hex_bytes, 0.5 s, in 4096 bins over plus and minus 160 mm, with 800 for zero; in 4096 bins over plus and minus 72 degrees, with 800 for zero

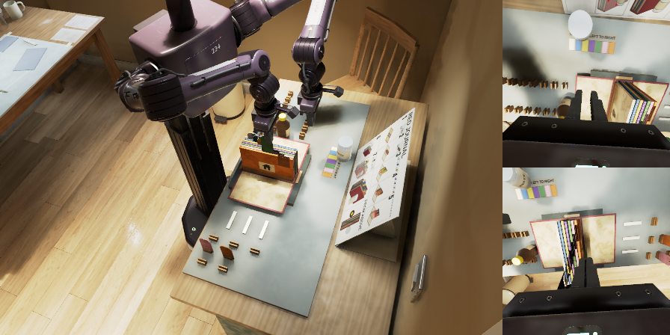R -39 919 825, 0 100 -1, -37 -1 -93, 1. L 106 987 956, 0 100 0, -37 0 -93, 14. Base. Camera 1185, -8 79 61, 99 10 0

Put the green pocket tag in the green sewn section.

8306769427FD7FF800FFF8018038007FC7FF800DFC800800800
